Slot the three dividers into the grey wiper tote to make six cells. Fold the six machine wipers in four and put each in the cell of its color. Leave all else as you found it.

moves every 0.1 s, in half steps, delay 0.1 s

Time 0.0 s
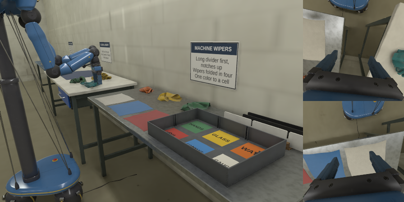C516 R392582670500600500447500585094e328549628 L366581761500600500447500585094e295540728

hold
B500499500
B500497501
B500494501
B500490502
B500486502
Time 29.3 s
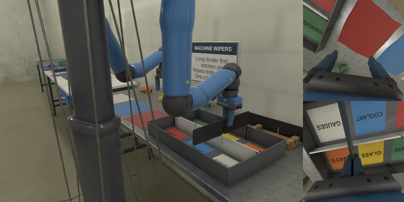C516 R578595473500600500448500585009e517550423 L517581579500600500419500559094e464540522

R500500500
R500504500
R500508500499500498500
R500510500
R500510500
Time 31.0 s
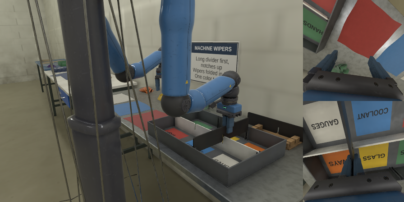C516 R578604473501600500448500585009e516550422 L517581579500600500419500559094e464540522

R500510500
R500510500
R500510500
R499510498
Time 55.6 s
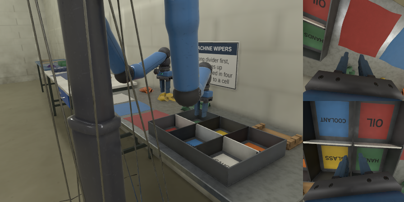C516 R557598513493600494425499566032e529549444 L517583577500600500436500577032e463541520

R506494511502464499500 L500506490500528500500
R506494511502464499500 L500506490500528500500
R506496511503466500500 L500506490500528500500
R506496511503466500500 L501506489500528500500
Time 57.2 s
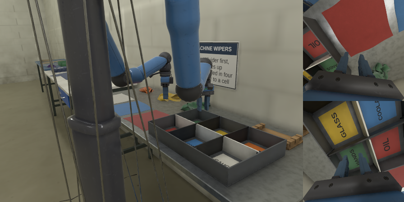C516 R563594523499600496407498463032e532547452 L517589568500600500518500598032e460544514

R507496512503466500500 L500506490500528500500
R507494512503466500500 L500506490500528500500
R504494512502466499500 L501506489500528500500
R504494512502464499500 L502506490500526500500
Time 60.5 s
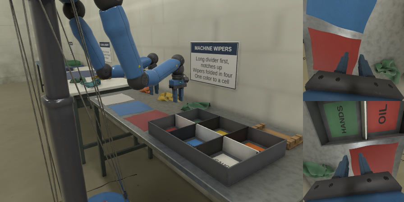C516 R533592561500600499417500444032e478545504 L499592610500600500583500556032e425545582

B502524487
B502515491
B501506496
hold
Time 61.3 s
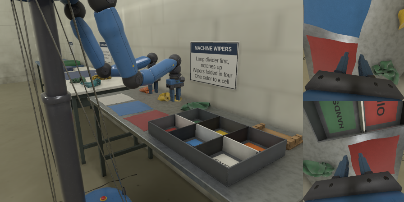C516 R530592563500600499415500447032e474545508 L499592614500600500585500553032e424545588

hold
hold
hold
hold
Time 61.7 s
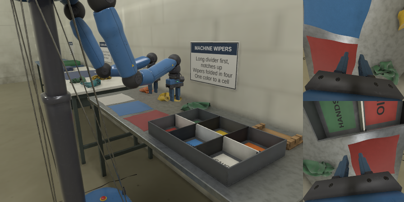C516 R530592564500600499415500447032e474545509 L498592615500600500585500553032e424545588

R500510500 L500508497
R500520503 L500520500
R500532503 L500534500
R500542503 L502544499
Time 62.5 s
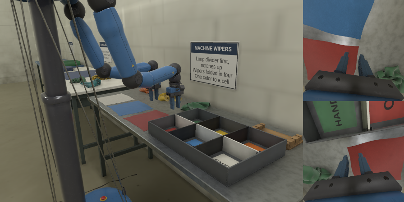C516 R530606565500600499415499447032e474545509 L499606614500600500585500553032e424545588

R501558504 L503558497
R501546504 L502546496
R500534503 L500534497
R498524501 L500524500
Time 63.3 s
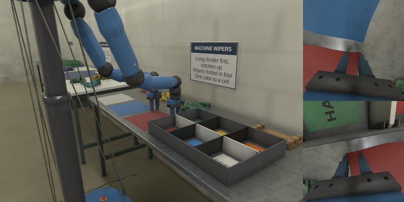C516 R531623566500600500415500447032e476544511 L500623613500600500585500553032e426544589

R500500500 L500500500
R500502500 L500502500
R500504500 L500504500
R500506500 L500506500
R500506500 L500506500
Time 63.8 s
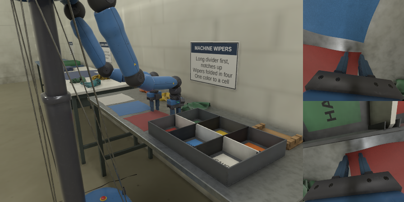C516 R531623566500600500415500447032e476544511 L500623613500600500585500553032e426544589

R500506500 L500506500
R500506500 L499504498
L499506498
hold
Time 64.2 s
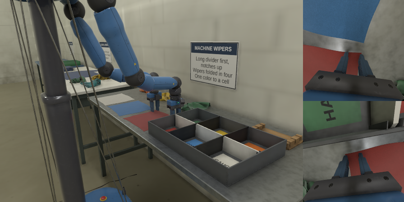C516 R531624566500600500415500447032e477543512 L500624613500600500585500553032e427544589

R500506500
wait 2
R500506500500500500492 L500504500500500500492
hold
L500506500
hold
L500506500500500500492
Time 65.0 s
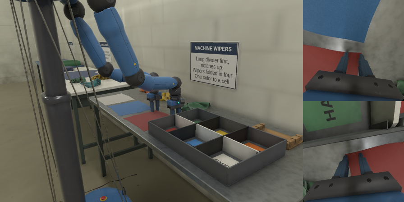C516 R531624566500600500415500447025e477543512 L500624613500600500585500553025e427544589

R499506498500500500492
L500506500500500500492
R500506500500500500493
L498504501500500500495
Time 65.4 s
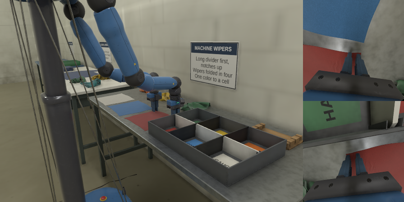C516 R531624566500600500415500447017e477544512 L500624613500600500585500553013e427544589

R500508500500500500496
R500506500 L500506500500500500497
R499506498500500500497
hold
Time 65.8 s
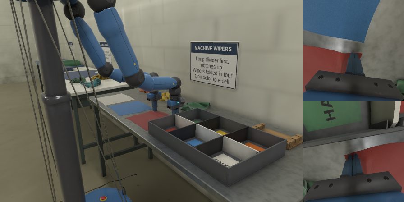C516 R531624566500600500415501447000e476544512 L500624613501600500585499553000e427544589

hold
hold
R500508500
hold
hold
hold
R499506498
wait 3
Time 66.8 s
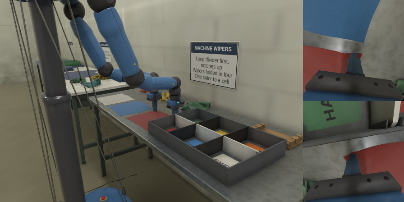C516 R531624566501600500415501447000e476544512 L500624613501600500585499553000e427544589

R499508498
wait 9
R499506498
hold
R500508500
hold
hold
hold
R499506498
hold
hold
R499508498
hold
hold
hold
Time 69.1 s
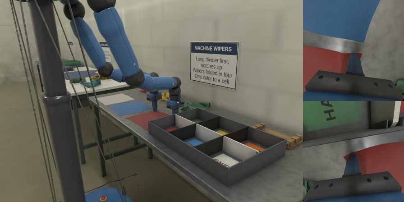C516 R531624567501600500415501447000e476544512 L500624613501600500585499553000e427544589

hold
R499506498
hold
hold
R499508498
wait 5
R499506498
hold
R499508498
hold
hold
hold
R497494497 L496494498
R496482495 L495482497
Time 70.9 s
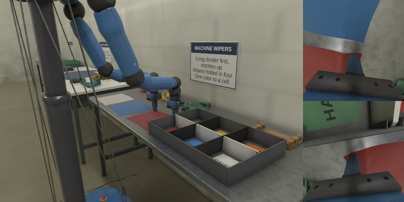C516 R530624566501600500415501447000e476544511 L500624613500600500585499553000e426545588

R496474498 L496472498
R493472495 L495472497
R495482497 L495484497
L499494498
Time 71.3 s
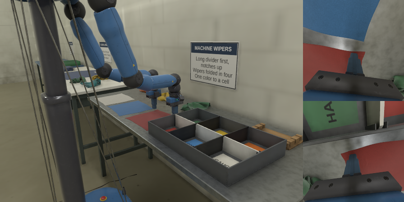C516 R530619566501600500415501447000e474545509 L499619612501600500585499553000e424545588

hold
R501500502
hold
hold
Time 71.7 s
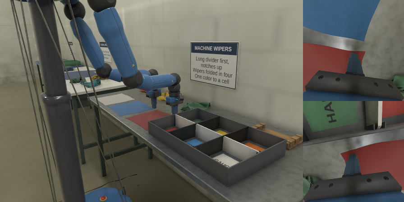C516 R530619566500600500415500447000e474545509 L499618613500600500585500553000e424545588

hold
R500500500
hold
hold
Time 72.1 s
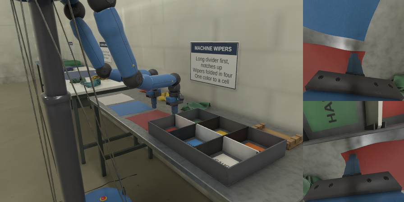C516 R530619566500600500415500447000e474545510 L499618613500600500585499553000e424545588

R495500497500500500540 L493500495500500500540
R488498494500500500540 L488500489500500500540
R477498490500500500540 L483498483500500500540
R470498488500500500540 L478498476498498501540
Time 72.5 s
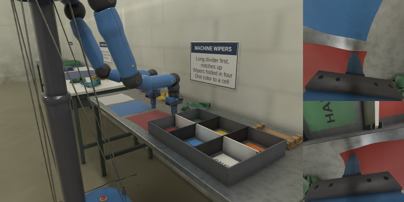C516 R527619565500600500415500447000e472546508 L497618610500600500585500553007e421546586

R465500485500498500540 L473500470498498501540
R459500482500498500540 L469498466500498500540
R456498481498498501540 L467498465500498500529
R456498481 L467500465
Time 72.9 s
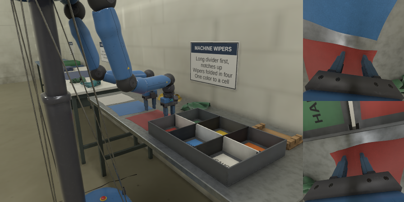C516 R518618561500600500416500446054e466548502 L490618603500600500584500554065e414549583

R458502480501498502500 L465504467
R461508480 L468508470
R470514486 L476514480500498500500
R482518491 L486520489
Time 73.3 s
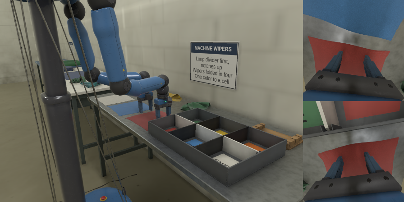C516 R510620557500600500416500445065e460550496 L484620597500600500584500555065e406550581

R495518497 L492520496
R499516498 L497516500
R500510500 L500508500
hold
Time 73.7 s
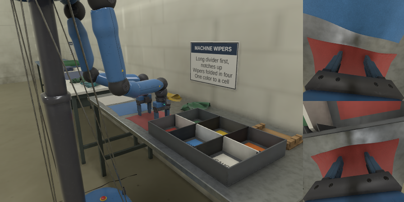C516 R509623557499600500416500445065e459550496 L482623597500600500584500555065e405550580

hold
L500500500
hold
R500502500 L500502500
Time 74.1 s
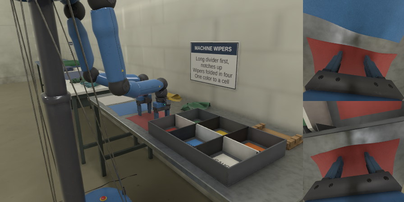C516 R509623557500600500416500445065e459550496 L483623597500600500584500555065e406550580

R500504500 L500504500
R500506500 L500504500
R500506500 L500504500
R500504500 L500504500
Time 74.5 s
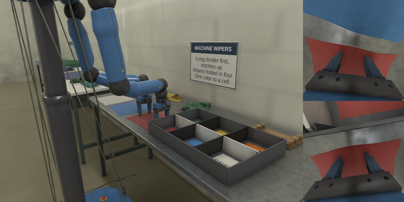C516 R509624557499600500416500445065e460550496 L483624597500600500584500555065e406550580

R500506500
hold
R500504500 L500506500
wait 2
R500504500500500500495 L497504500498500501495
hold
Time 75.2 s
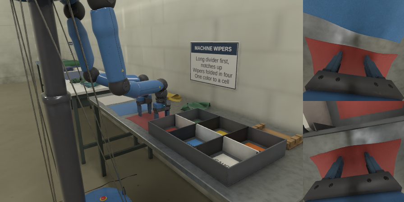C516 R509624557500600500416500445065e460550496 L483624597500600500584500555065e406550580

L500506500
hold
R500504500500500500495 L497504500500500500495
R500504500500500500495
L497506500498500501495
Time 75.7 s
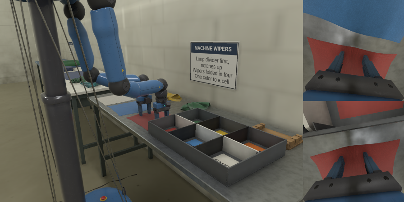C516 R509624557500600500416500445055e460550496 L483624597500600500583500555056e406550580

R500504500500500500495
L499506498500500500495
R500504500500500500495
L498506501498500501495
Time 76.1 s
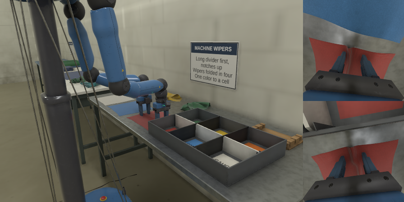C516 R509624557500600500416500445046e460550496 L483624597500600500583500555046e406550580

R500506500500500500495 L498504501
L497504500500500500495
R500504500501500502495 L499506498
L499506498498500501495
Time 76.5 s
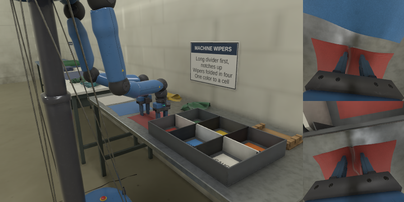C516 R509624557500600500416500445036e460550496 L483624597500600500584500555036e406550580

R502504499500500500495
L498506501500500500495
R499504498500500500495
L497504500500500503495
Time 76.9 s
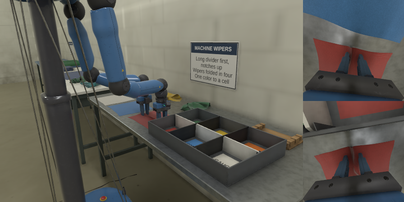C516 R509624557500600500416500445026e460550496 L483624597500600500584500555027e406550580

R500504500500500500495
L498506501500500500495
R500506500500500500495
L497506500498500501495
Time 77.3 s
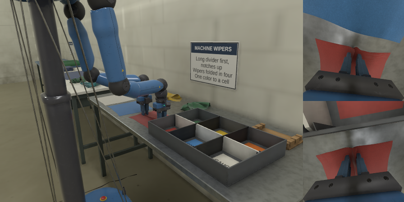C516 R509624557500600500416500445017e460550496 L483624597500600500584500555018e406550580

R500504500500500500495
L497506500500500500496
R502504499500500500497
L497506500498500501497
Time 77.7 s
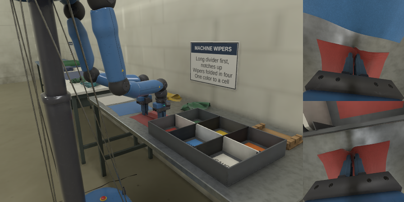C516 R509624557500600500416500445009e460550496 L483624597500600500584500555010e406550580

R500504497500500500497
L498504501501500502497
R502506499500500500497
L498506501
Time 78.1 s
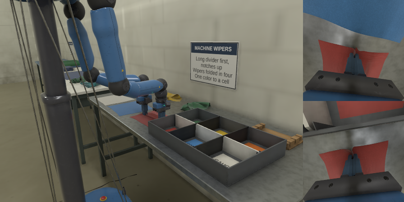C516 R509624557500600500416500445004e460550496 L483624597500600500584500555003e406550580

L497506500498500501500
R500504497500500500505
L498504501500500500505
R502506499
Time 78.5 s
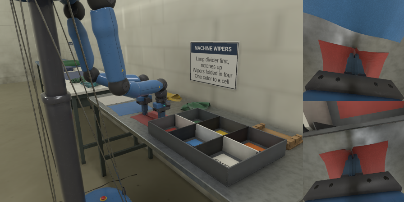C516 R509624557500600500417500445003e460550496 L483624596500600500584500555003e406550580

hold
L498506501
hold
hold
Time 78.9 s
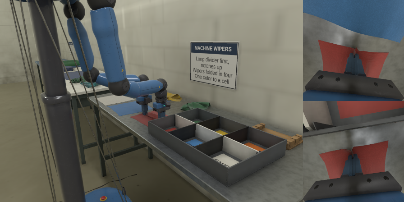C516 R509624557500600500417500445003e460550496 L483624596500600500584500555003e406550580

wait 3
L498504501
hold
hold
R500498497 L498498501
R500488497 L498488501
R502478499 L498476501
R500468500 L498466501
R499456498 L497458500
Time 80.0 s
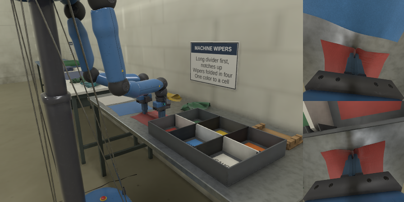C516 R510621557500600500416500445003e459550495 L483620597500600500584500555003e405550580

R499448498 L497452500
R500448500 L500448500
R501448502 L501448502
R501448502 L501448502
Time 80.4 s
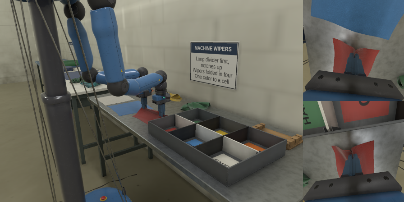C516 R509611556500600500416500445003e458550495 L483611597500600500584500555003e404550580

R502450499 L500450500
R502456499 L500456500
R500462500 L500464500
R500472500 L500472500
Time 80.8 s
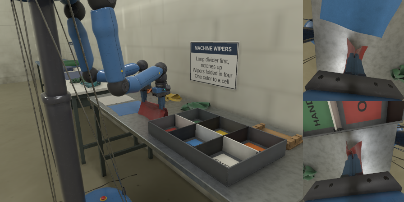C516 R510599556500600500416500445003e459550495 L483599597500600500584500555003e405550580

R500482500 L500480500
R500490500 L500490500
hold
hold
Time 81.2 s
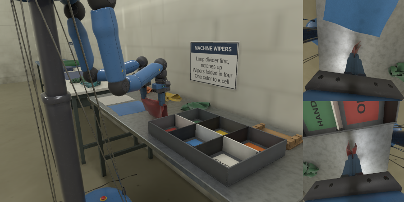C516 R510596556500600500416500445003e459550496 L483595597500600500584500555003e406550580

hold
hold
hold
hold
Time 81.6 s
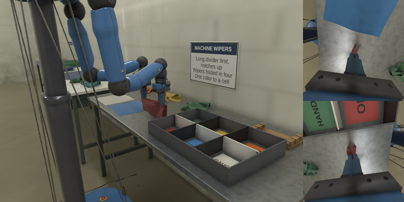C516 R510596556500600500416500445003e459550496 L483595597500600500584500555003e406550580

hold
hold
hold
hold
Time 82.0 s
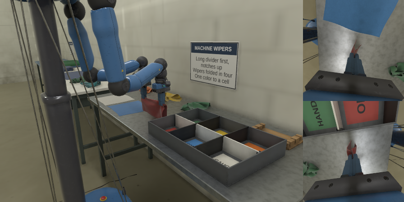C516 R510596556500600500416500445003e459550496 L483595597500600500584500555003e406550580

hold
hold
hold
hold
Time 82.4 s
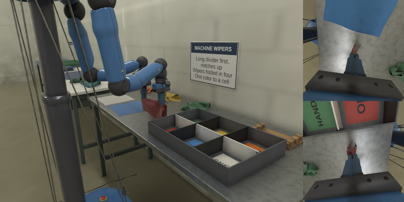C516 R510596556500600500416500445003e459550496 L483595597500600500584500555003e406550580

hold
hold
hold
hold
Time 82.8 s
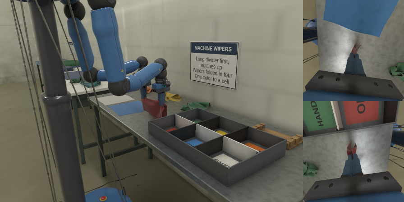C516 R510596556500600500416500445003e459550496 L483595597500600500584500555003e406550580

hold
hold
R496504498 L499504498
R493508495502502499500 L496508498502502499500
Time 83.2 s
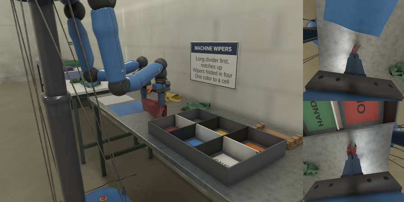C516 R510596556500600500416500445003e459550496 L483595597500600500584500555003e406550580

R489512493502504496500 L495512497502502496500
R488514492503504495500 L491516495503502495500
R484518490505502491500 L485520491505502491500
R480520488508502488500 L481520490508502488500
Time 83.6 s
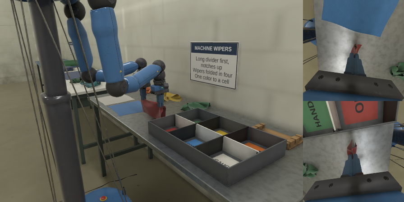C516 R507599555503600502415504447003e455551491 L481599596503600502584496553003e400551579

R476520486508500488500 L479520486508502488500
R475520485507500487500 L477518485507500487500
R477520485509500485500 L477518488509500485500
R479520486510500487500 L479520486509500485500
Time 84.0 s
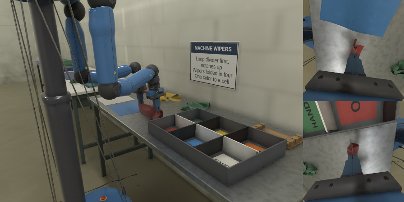C516 R502603552514599508416516448003e447550480 L477603593513599508584485552003e388550577

R479520486510500487500 L479522486509500485500
R479520486509500485500 L479520486509500485500
R479520486510500484500 L479520486510500484500
R479520486510500484500 L479522486510500484500
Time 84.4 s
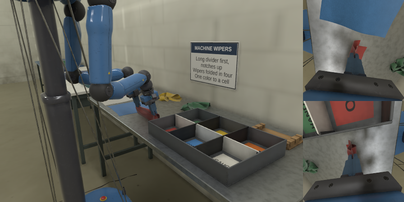C516 R497608549524596515419528449003e442549470 L472608590524596515581472551003e376549577

R479520486509500485500 L479522486509500485500
R480522488509500485500 L479522486509500485500
R480522488510500487500 L479522486509500485500
R479522486510500487500 L480522488509500485500
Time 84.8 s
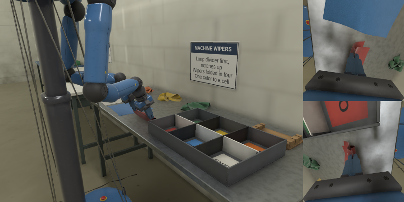C516 R493613546535591521423541452003e440546460 L467613587535591522577459548003e367546580

R479522486509500485500 L480522488509500485500
R479522486509500485500 L479520486507502487500
R481518490508500488500 L481518490507500489500
R485514491507500492500 L485516491507500492500
